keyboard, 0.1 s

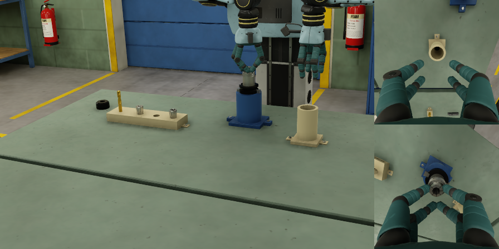R 176 426 1644, 0 100 0, 100 0 3, 20, tips 19 -19 131, 19 18 131, -19 6 128, -19 -6 128. L 337 398 1466, 0 100 0, 45 0 89, 47, tips 19 31 131, 19 -32 131, -19 -32 131, -19 31 131. Base. Camera 619, -2 35 94, 100 5 0

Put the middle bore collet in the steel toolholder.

R> r5 z6 thumb 0 -2 0 index 0 2 0 middle 0 2 0 ring 0 -2 0 L> x1
